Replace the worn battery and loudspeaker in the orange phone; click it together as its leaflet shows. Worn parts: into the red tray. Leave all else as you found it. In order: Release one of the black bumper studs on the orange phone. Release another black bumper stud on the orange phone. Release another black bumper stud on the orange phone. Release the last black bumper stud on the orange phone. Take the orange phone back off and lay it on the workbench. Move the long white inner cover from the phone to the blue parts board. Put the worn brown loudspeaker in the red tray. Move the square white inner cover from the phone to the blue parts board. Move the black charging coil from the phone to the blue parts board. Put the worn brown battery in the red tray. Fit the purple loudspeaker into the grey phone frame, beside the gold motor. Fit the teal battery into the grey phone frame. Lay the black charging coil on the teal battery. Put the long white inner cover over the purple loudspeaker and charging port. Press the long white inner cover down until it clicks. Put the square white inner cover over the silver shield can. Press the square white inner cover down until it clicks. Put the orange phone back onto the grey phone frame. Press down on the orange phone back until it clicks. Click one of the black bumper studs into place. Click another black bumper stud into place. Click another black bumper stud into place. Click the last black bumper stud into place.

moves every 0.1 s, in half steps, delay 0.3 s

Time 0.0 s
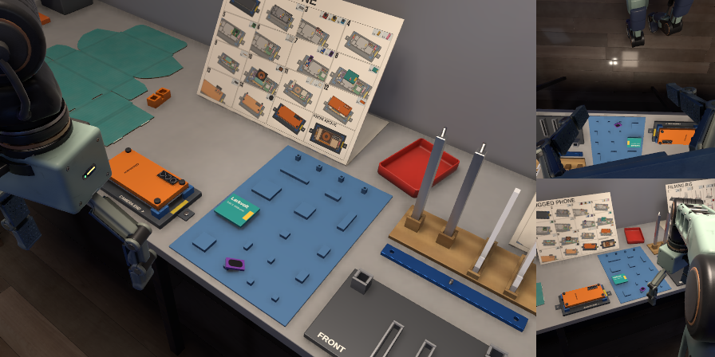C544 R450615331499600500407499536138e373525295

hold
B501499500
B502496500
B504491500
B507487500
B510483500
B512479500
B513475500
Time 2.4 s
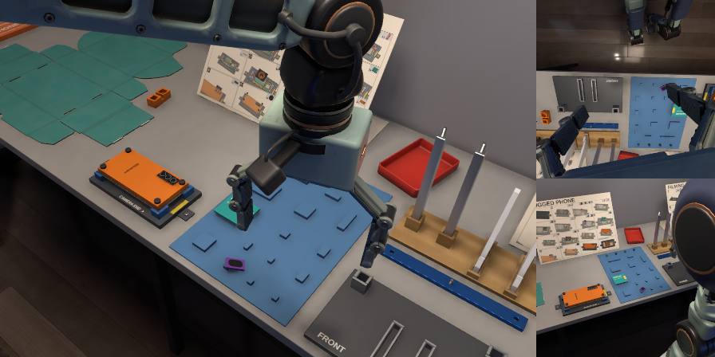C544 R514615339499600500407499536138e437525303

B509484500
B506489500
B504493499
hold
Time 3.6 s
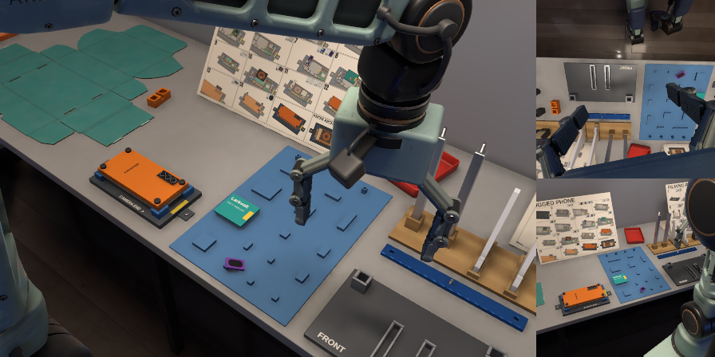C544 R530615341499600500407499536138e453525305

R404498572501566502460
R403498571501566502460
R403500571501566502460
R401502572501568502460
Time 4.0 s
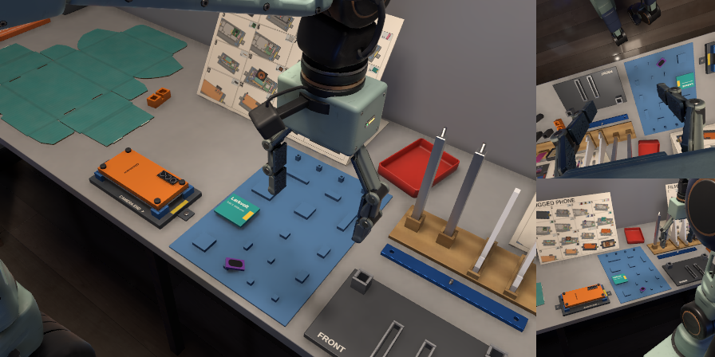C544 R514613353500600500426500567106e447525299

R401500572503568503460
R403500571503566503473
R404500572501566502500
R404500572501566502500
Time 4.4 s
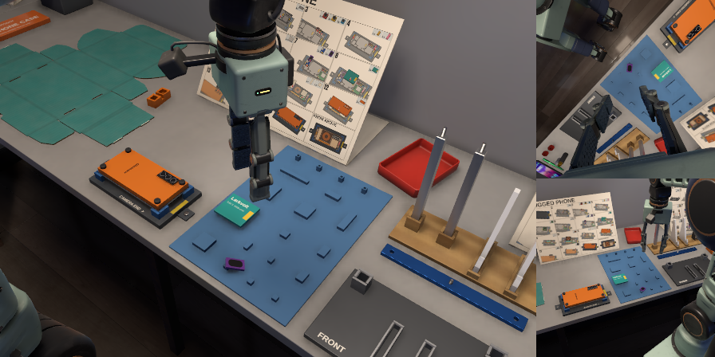C544 R493613368501600499469501595048e445524298

R401502572503568503500
R404510569503566503500
R417540562501558502500
R436576549501544502500
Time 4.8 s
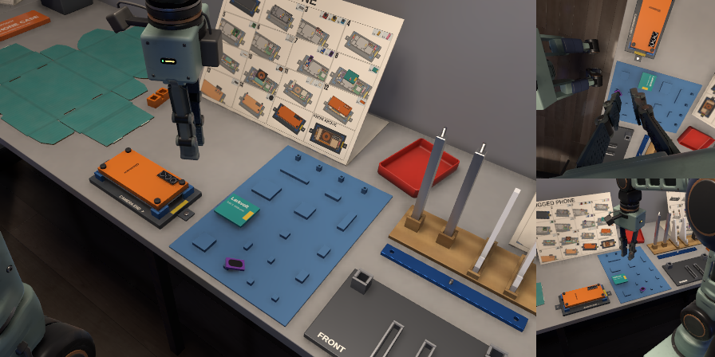C544 R472613384501600499519500598021e445525303

R464604526501526502500
R488618510
R501604502
R504578499
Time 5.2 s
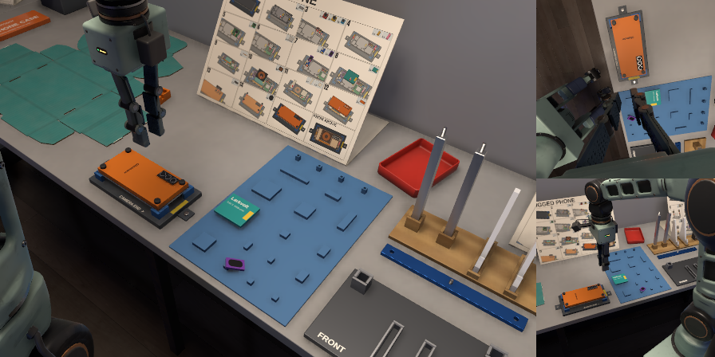C544 R454621398501600499558500582021e446526315

R503542497
hold
hold
hold
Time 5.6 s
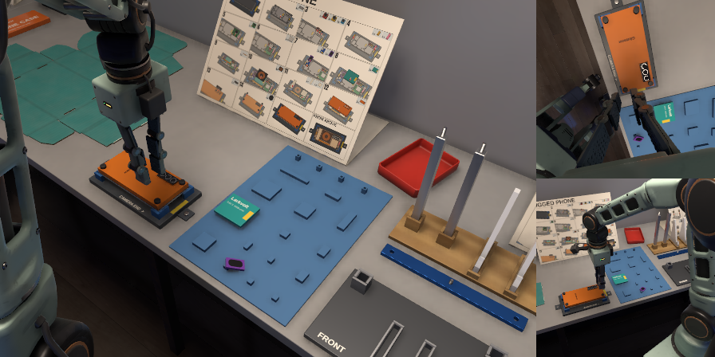C544 R452643399500600499561501579021e448528324

R503520497
R505538493498502501500
R503546495
R502542496
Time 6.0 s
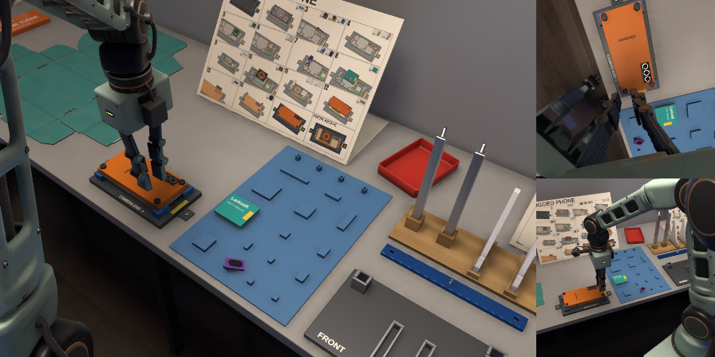C544 R453645399500600500561500579021e448528325

R500530497
R500514500
R500506500
hold
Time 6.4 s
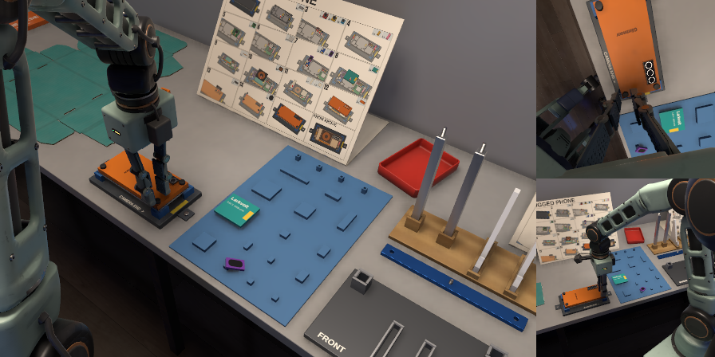C544 R453654398499600499562501579021e449530329

hold
R500500500500500500479
hold
hold
hold
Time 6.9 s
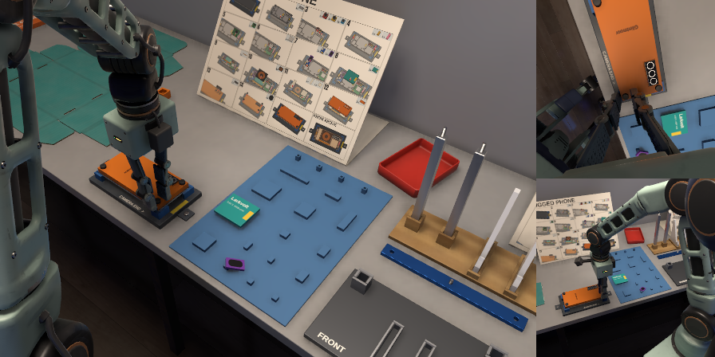C544 R453656398500600499562501579021e449530330

hold
hold
R500500500499500498500
R498500501495500494500
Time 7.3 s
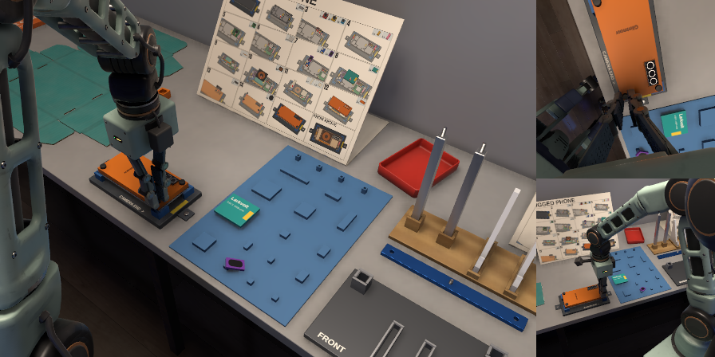C544 R453656398500600499562501579010e449530330

R497500503490500488500
R497500503489500483500
R497500503490500485500
R500500500497500497500
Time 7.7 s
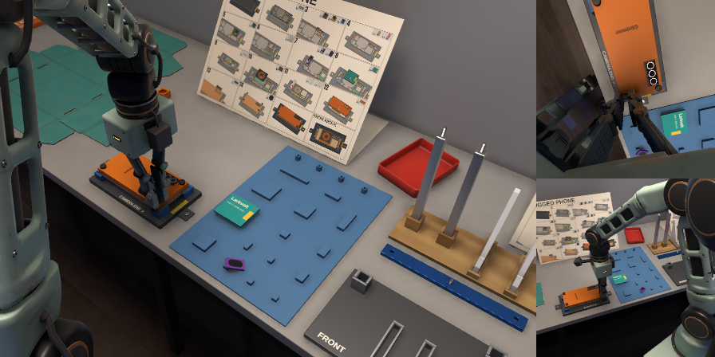C544 R453656398502600497562501579010e449531332

R502500499506500511500
R503498497513500516500
R504498499513500516500
R503498500509500511500
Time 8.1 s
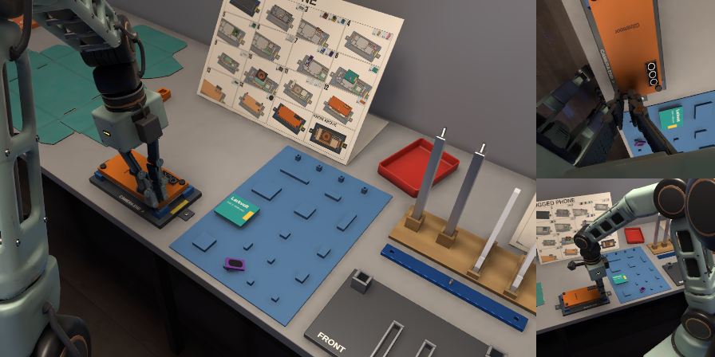C544 R453656398511599491562501579010e446532335

hold
hold
R498500501500500500511
hold
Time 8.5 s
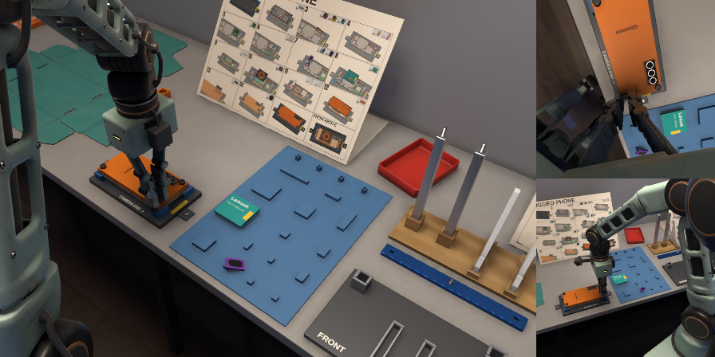C544 R453655398500600499562501579010e449530330

R500500500
hold
R500498500
R500492500
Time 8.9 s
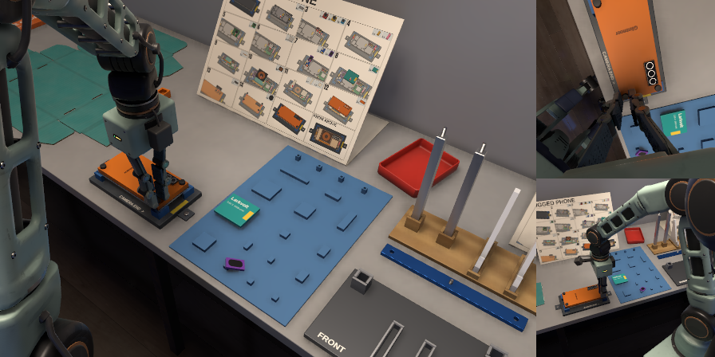C544 R453655398500600499562501579019e449530330

R503484503
R522486521
R541492541
R549504551
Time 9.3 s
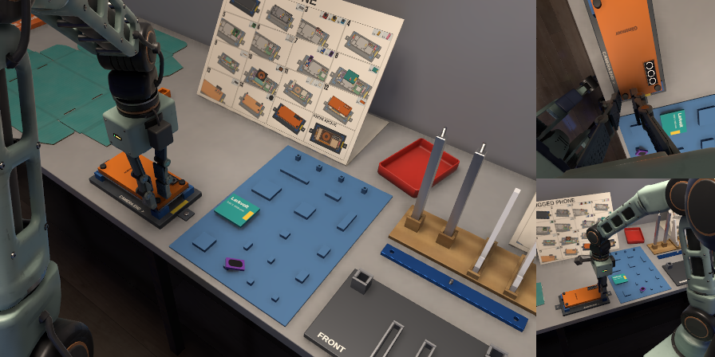C544 R453655398500600499562501579021e449530330

R545512546
R528518529
R509518511
hold
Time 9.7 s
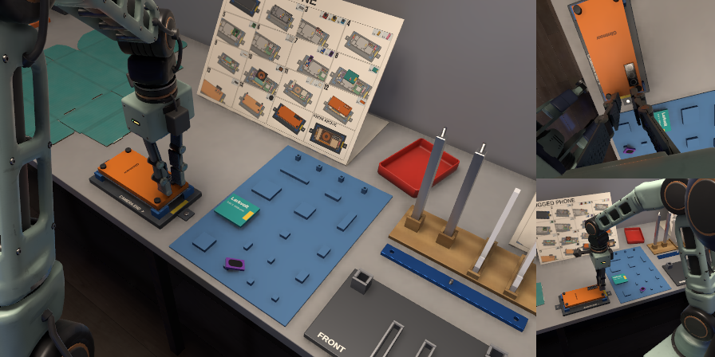C544 R461653405499600499562501579021e452532335

hold
R500502500
hold
R500502500500500500479
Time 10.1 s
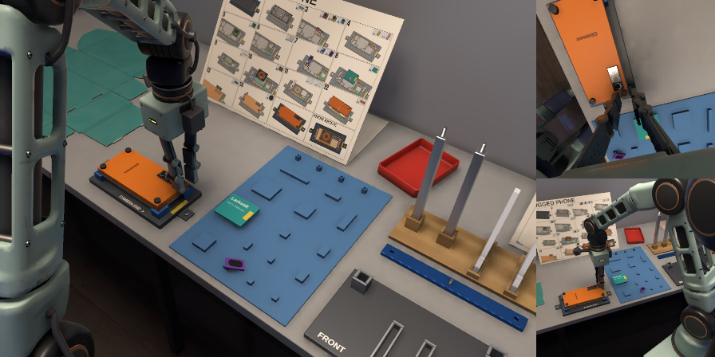C544 R464656409499600499562501579021e453535339

hold
hold
hold
hold
hold
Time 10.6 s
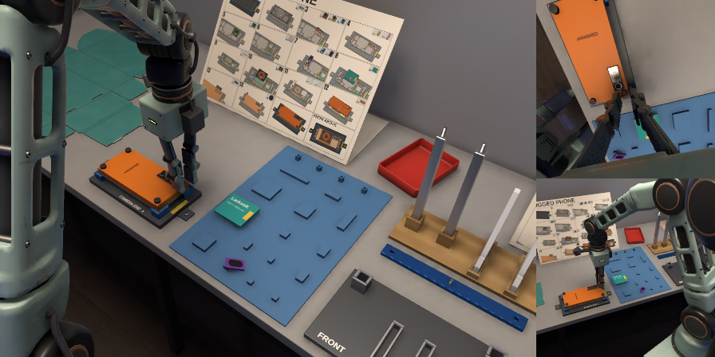C544 R464656409499600499562501579014e453535339

R498500501495500494500
R494498505485500481500
R492498506480500472500
R491500505479500471500
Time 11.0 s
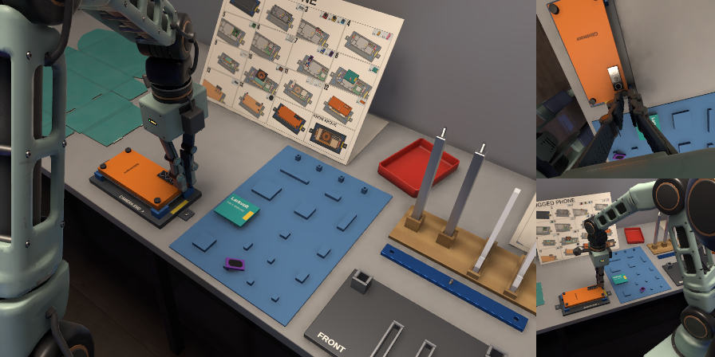C544 R464656409499600499562501579010e453535339

R494502505485500479500
R495502504492500491500
R498502501505498506500
R502502499515500521500
